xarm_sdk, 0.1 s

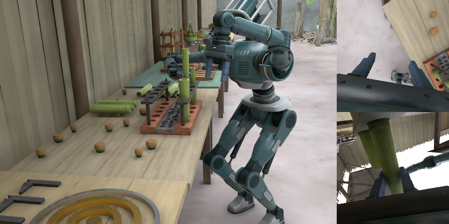R 426 -34 997, 25 97 1, -97 25 -1, 31. L 584 379 1076, 18 -2 -98, 3 -100 2, 77. Base. Camera 1429 1380 1350, -51 -81 -30, -84 54 -5
right.set_servo_cartesian([425.9, -34.3, 996.9, -43.8, 89.3, 31.7])
right.set_gripper_position(238)
left.set_servo_cartesian([584.1, 378.5, 1075.5, 178.8, -10.2, 1.7])
left.set_gripper_position(592)
base.move(0.0, 0.0, 0.0)

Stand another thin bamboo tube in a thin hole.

right.set_servo_cartesian([426.4, -34.4, 962.0, -183.4, 89.3, -107.8])
right.set_gripper_position(0)
left.set_servo_cartesian([584.9, 378.7, 1074.7, 178.8, -10.1, 1.7])
base.move(0.0, 0.2, 0.0)
